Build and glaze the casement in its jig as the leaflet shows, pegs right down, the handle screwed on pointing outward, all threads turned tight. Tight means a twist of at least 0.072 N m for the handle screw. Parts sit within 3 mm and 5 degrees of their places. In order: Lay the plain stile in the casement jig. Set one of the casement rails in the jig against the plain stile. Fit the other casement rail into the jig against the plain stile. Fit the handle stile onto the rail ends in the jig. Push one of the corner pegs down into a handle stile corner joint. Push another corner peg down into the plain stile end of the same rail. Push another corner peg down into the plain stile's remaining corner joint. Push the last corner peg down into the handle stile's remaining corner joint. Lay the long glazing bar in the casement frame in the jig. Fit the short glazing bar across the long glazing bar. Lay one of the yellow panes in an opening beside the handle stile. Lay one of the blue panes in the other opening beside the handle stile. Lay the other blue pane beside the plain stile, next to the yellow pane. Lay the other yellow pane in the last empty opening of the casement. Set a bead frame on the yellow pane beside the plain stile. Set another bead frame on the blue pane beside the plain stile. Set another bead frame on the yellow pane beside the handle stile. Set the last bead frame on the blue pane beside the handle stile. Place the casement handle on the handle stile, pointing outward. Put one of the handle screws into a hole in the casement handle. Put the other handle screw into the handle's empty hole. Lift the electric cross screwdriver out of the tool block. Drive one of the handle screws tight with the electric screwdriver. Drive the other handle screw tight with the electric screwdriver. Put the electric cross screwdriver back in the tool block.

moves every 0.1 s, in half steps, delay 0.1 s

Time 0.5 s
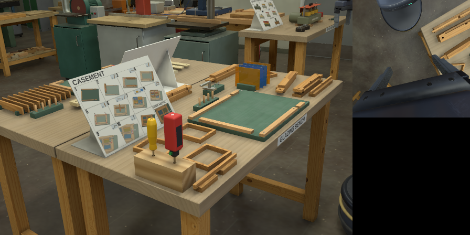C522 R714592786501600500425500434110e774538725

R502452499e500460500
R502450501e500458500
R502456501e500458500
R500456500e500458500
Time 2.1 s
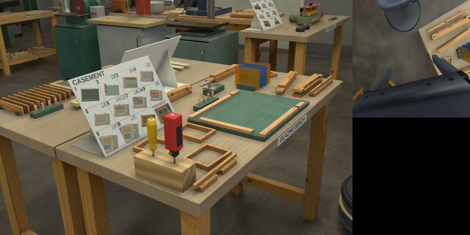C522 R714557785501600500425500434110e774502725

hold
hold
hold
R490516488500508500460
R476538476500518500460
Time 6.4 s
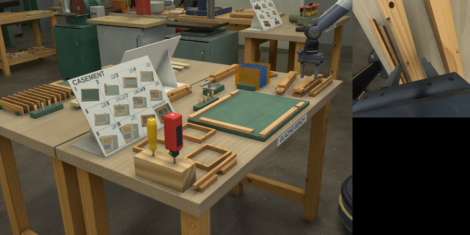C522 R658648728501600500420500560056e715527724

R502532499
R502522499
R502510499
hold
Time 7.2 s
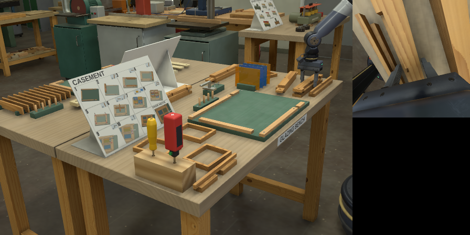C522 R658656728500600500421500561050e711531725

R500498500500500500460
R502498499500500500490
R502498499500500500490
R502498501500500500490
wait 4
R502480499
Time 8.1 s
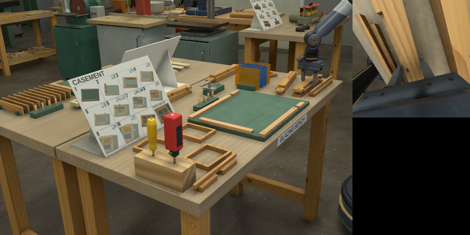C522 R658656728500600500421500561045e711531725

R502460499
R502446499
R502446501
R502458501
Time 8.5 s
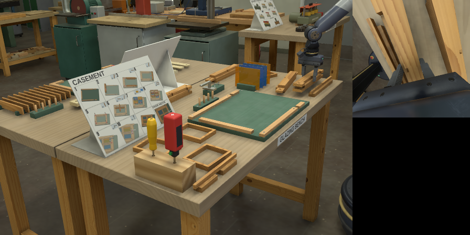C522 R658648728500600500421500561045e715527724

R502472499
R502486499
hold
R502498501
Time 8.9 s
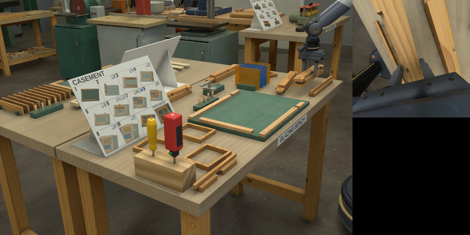C522 R658643728500600500421500561045e718524724

hold
B500501501
B499508505
R502496499 B497521512
B495535521
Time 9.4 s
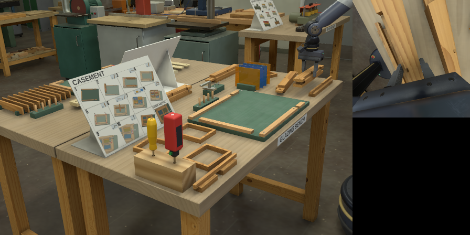C522 R656643725500600500420500560045e717524723

B493546528
B491554533
B490557535
B490558536
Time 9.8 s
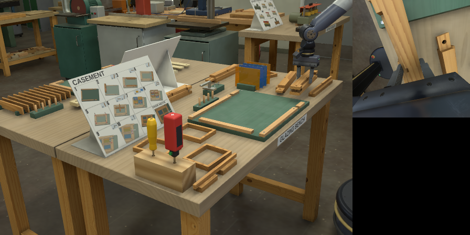C522 R642643696500600500415500553045e705524703

B492552533
B493543527
B495531519
B498517510
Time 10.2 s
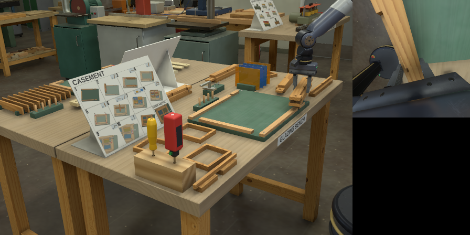C522 R630643666500600500410500545045e691524676

B501507504
B508509500
B516518499
B524529500
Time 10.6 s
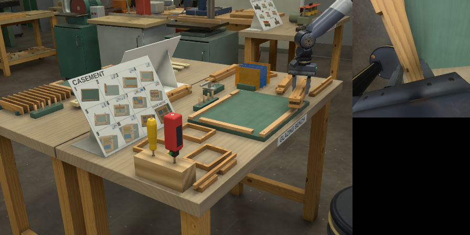C522 R627643662500600500410500544045e687524671

B531537500
B536543500
B539546500
B540547499
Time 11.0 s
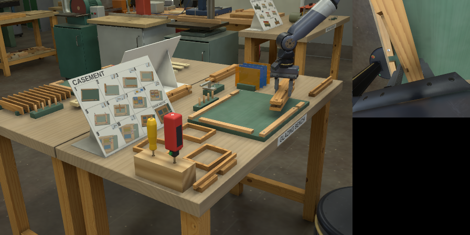C522 R605643657500600500410500544045e668524666

B540547499
B537544500
B532539500
B527533500
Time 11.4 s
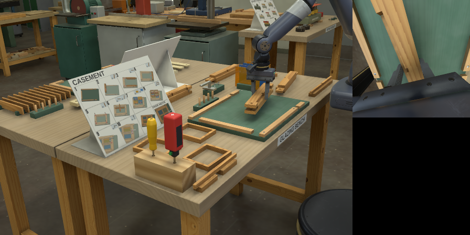C522 R579643651500600500410500544045e642524661

B520524500
B512514500
hold
hold
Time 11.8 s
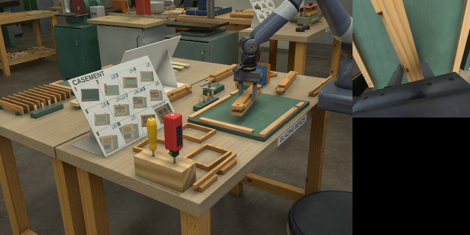C522 R568643649500600500410500544045e628524657

hold
hold
hold
hold
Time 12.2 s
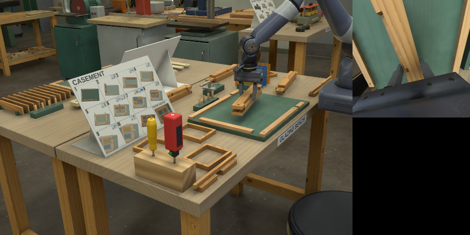C522 R568643649500600500410500544045e628524657

hold
R492496486500482500500
R480496466500462500500
R469498451500446500500
R463496444500438500500
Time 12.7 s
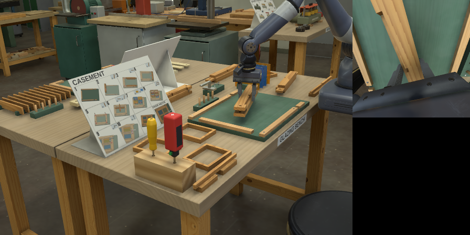C522 R566643645500600500405500531045e627526656

R460496443498434501500
R462496442499434502500
R460496441499432502500
R460496441500432500500
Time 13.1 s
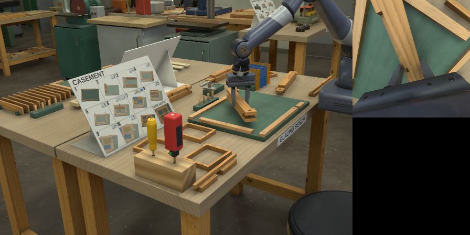C522 R557643632500600500402500481045e622532649

R462496440500434500500
R463496444498438501500
R470498455498446501500
R477504465501458502500
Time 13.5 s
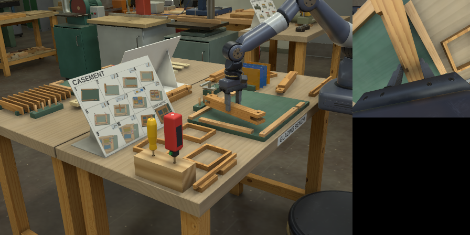C522 R548643619501600500423500436045e617540643

R487510479501476502500
R495514491498490501500
R499510498
hold
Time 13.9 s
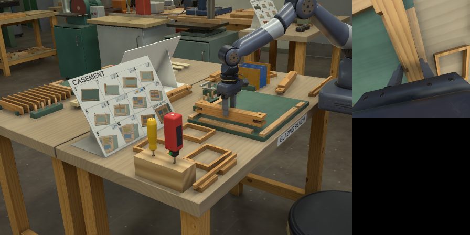C522 R544646614501600500439500421045e614546640

R502496501
hold
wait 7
R505508503502498499500
R509520502
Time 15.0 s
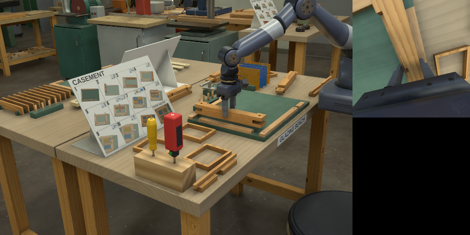C522 R544646614500600499439500421045e614546640

R506526500501498502500
R502522499
R499512498500500500500
R498502494
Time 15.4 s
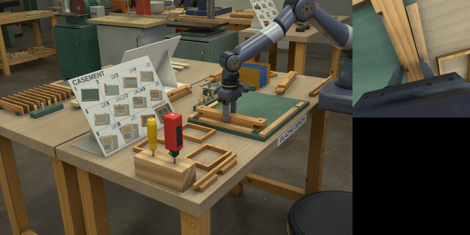C522 R545651614500600500440500420045e613548639

R498500494
hold
hold
R500500500500500500510
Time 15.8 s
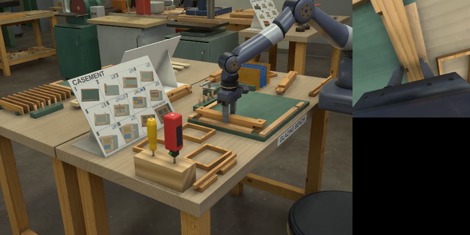C522 R544652614501600501439501420045e613549638

R501498502500500500509
hold
hold
hold
hold
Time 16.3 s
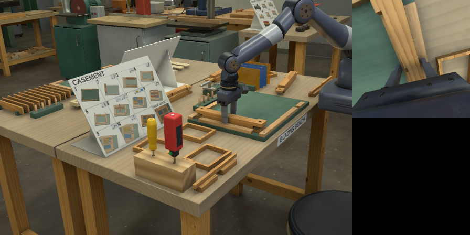C522 R544652614501600501440501420054e613549638

R504474501
R505452503500500500513
R513446517501504502500
R525452536500510500500
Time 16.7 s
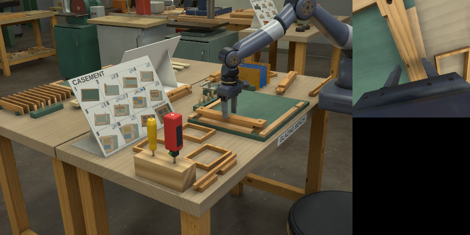C522 R545646614501600501439501421062e614546639

R540446559500518500500
R552440578500524500500
R563444592500526500500
R569456601500530500500
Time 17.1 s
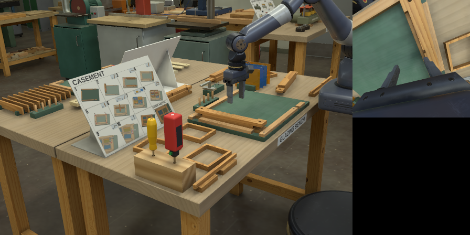C522 R554634628500600500428500430067e622532646

R572474604502532499500
R572488604502530499500
R570496604500530500500
R571498606499532498500
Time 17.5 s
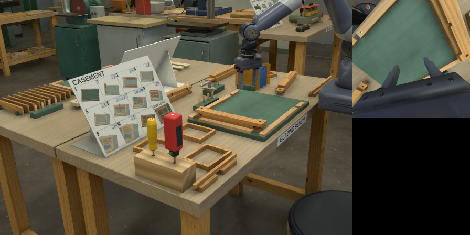C522 R569629650500600501414500448067e635519658

R573500608499532498500
R573500608502532499500
R573498608502532499500
R571498606502532499500
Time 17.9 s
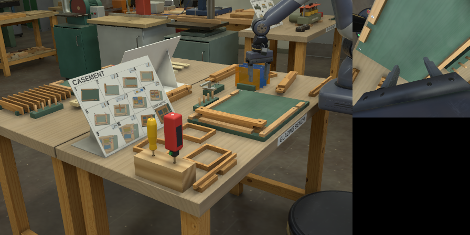C522 R585629674500600500404500471067e645512668

R571500608500532500500
R573500608500532500500
R573498608502532499500
R571498608502530499500
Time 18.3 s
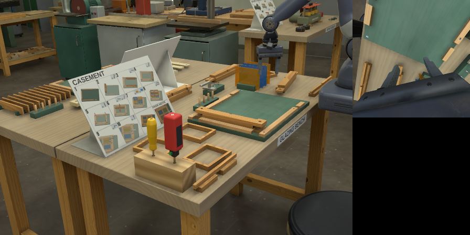C522 R601629697500600499400500495067e655508676

R572500610502532499500
R571502606502532499500
R569512607502530499500
R566524604501530498500
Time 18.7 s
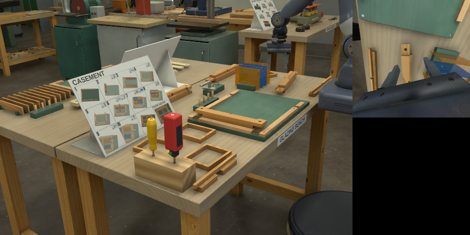C522 R617629719499600500402500519067e662507684

R562540598501528498500
R557552587502524499500
R546550572502520499500
R536542558502516499500
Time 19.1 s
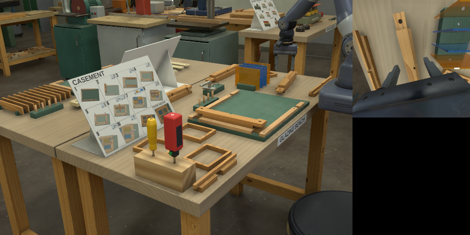C522 R630638739500600499408500538067e662511697

R525530541502510499500
R518518524500508500500
R508508512
hold
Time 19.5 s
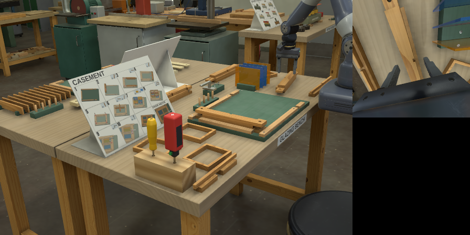C522 R635644747500600499411500546067e661515706

hold
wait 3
R499500498
hold
hold
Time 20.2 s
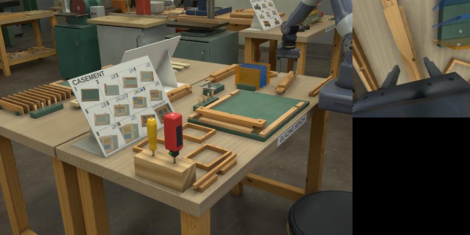C522 R635644747500600500411500545067e661516707

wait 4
R503518497
R505536496502500499500
R504542499
R502538499
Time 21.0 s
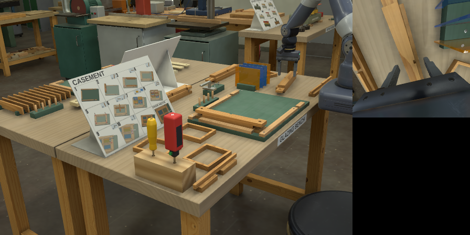C522 R635649746500600500411500545067e660518709

R502532499
R500522500
R500510500
hold
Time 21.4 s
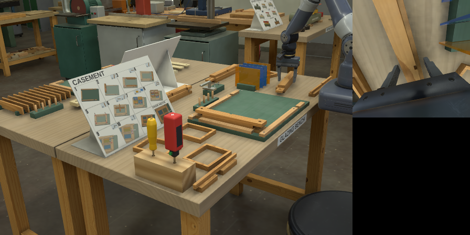C522 R635656746500600500411500545067e657521713

hold
R502500499500500500460
R502500499500500500460
R502500499500500500460
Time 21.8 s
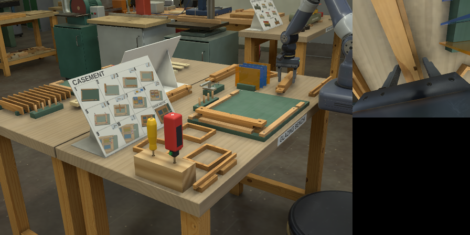C522 R635656746500600500411500545058e656522714

R501498498500500500460
R501498498500500500460
R500498500500500500490
R500498500500500500490
R502498499500500500490
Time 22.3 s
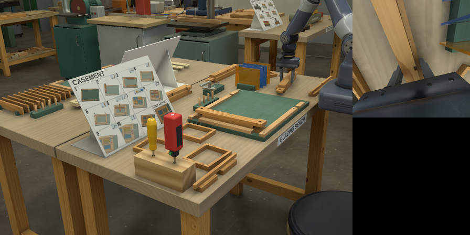C522 R635656746500600500411500545045e656522714

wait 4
R500498500
hold
hold
hold
R500484492
R496470478
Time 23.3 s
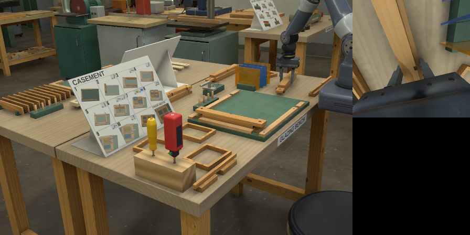C522 R635656746500600500411500546045e656522714

R486462452500502500500
R477462423500504500500
R473468400500504500500
R469476386500504500500
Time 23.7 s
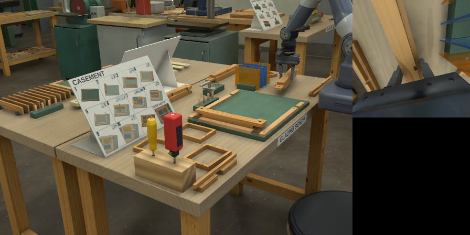C522 R631648734501600501412500547045e657516704

R467486382498506501500
R467494382498506501500
R464500379498506501500
R465500381
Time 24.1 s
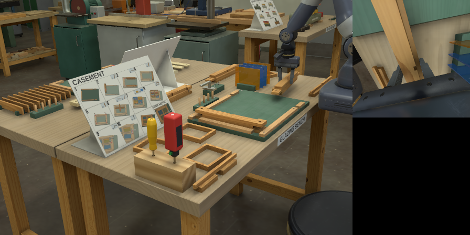C522 R624646708501600501414500551045e655511689

R465498381499504502500
R466498379499506502500
R466498379498506501500
R467500380498506501500
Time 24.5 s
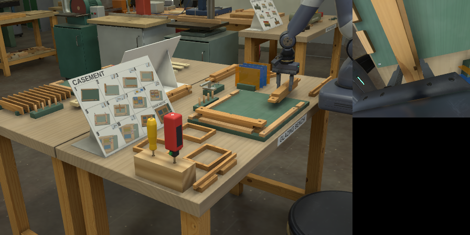C522 R616646682500600502416500554045e651510676

R466500383498504501500
R465498381498504501500
R466498385498506501500
R468498393
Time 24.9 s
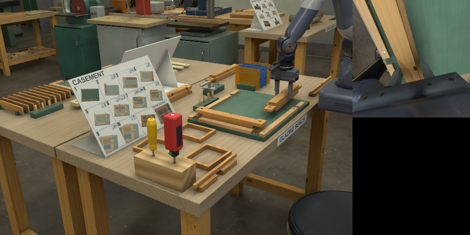C522 R608646657500600502418499557045e647512662

R473498410498504501500
R481498428
R485498450498502501500
R490498467
